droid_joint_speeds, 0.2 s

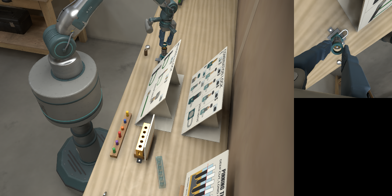R joints 9 45 93 1 48 -82, 595 -85 144, -11 3 -99, -95 30 11, 32. Torso joints 304. Base. Camera -266 -1049 1200, 39 51 -77, 78 -62 -1

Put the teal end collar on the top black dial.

[-0.02, 0.10, -0.02, 0.00, -0.09, 0.01, 0.77, 0.000, 0.000, 0.000, 0.00]
